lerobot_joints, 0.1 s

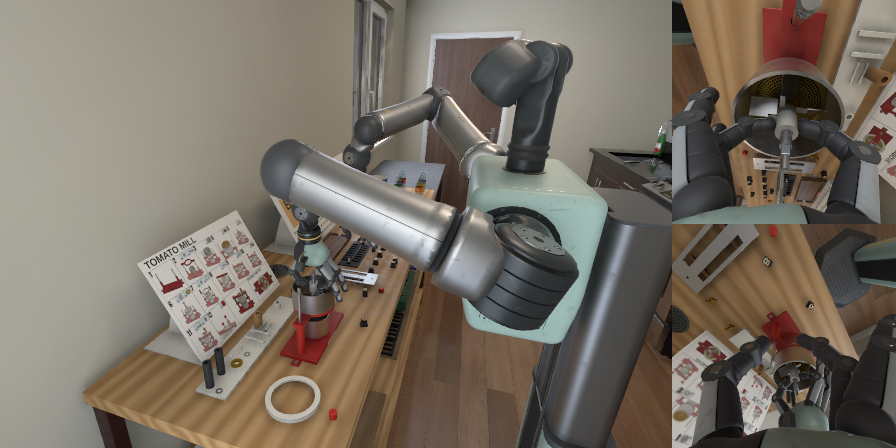R joints 137 48 -125 126 -74 25 11, 430 -250 254, 0 1 -100, -87 49 1, 30, tips 0 -25 145, 23 101 131, 0 22 146, -23 101 131. L joints 109 -2 -111 86 -64 22 1, 494 -95 156, -4 -8 -100, 100 0 -4, 21, tips 0 23 129, 23 -78 145, 0 -16 130, -23 -78 145. Torso joints 810. Base. Camera 154 705 676, 31 -88 -36, -94 -33 1
{"right_j1.pos": 137.1, "right_j2.pos": 48.5, "right_j3.pos": -125.3, "right_j4.pos": 126.4, "right_j5.pos": -73.8, "right_j6.pos": 25.1, "right_j7.pos": 11.2, "right_grip.pos": 24, "right_thumb_x.pos": 0.0, "right_thumb_y.pos": -25.2, "right_thumb_z.pos": 144.7, "right_index_x.pos": 23.0, "right_index_y.pos": 100.7, "right_index_z.pos": 130.9, "right_middle_x.pos": 0.0, "right_middle_y.pos": 22.3, "right_middle_z.pos": 146.3, "right_ring_x.pos": -23.0, "right_ring_y.pos": 100.7, "right_ring_z.pos": 130.9, "left_j1.pos": 108.5, "left_j2.pos": -2.1, "left_j3.pos": -111.0, "left_j4.pos": 86.2, "left_j5.pos": -64.4, "left_j6.pos": 21.8, "left_j7.pos": 0.5, "left_grip.pos": 17, "left_thumb_x.pos": 0.0, "left_thumb_y.pos": 23.4, "left_thumb_z.pos": 128.9, "left_index_x.pos": 23.0, "left_index_y.pos": -77.5, "left_index_z.pos": 145.1, "left_middle_x.pos": 0.0, "left_middle_y.pos": -15.6, "left_middle_z.pos": 130.4, "left_ring_x.pos": -23.0, "left_ring_y.pos": -77.8, "left_ring_z.pos": 144.8, "t1.pos": 809.5, "forward.pos": 0.0, "left.pos": 0.0, "turn_left.pos": 0.0}

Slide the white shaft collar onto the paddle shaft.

{"right_j1.pos": 137.2, "right_j2.pos": 48.5, "right_j3.pos": -125.3, "right_j4.pos": 126.5, "right_j5.pos": -73.8, "right_j6.pos": 25.1, "right_j7.pos": 11.2, "right_grip.pos": 24, "right_thumb_x.pos": 0.0, "right_thumb_y.pos": -25.0, "right_thumb_z.pos": 144.6, "right_index_x.pos": 23.0, "right_index_y.pos": 103.6, "right_index_z.pos": 128.0, "right_middle_x.pos": 0.0, "right_middle_y.pos": 22.6, "right_middle_z.pos": 146.3, "right_ring_x.pos": -23.0, "right_ring_y.pos": 103.6, "right_ring_z.pos": 128.0, "left_j1.pos": 110.2, "left_j2.pos": -1.8, "left_j3.pos": -109.8, "left_j4.pos": 86.3, "left_j5.pos": -65.7, "left_j6.pos": 23.3, "left_j7.pos": 0.5, "left_grip.pos": 28, "left_thumb_x.pos": 0.0, "left_thumb_y.pos": 31.4, "left_thumb_z.pos": 129.9, "left_index_x.pos": 23.0, "left_index_y.pos": -85.5, "left_index_z.pos": 141.1, "left_middle_x.pos": 0.0, "left_middle_y.pos": -25.6, "left_middle_z.pos": 130.4, "left_ring_x.pos": -23.0, "left_ring_y.pos": -85.8, "left_ring_z.pos": 140.8, "t1.pos": 809.6, "forward.pos": 0.0, "left.pos": 0.1, "turn_left.pos": 0.0}
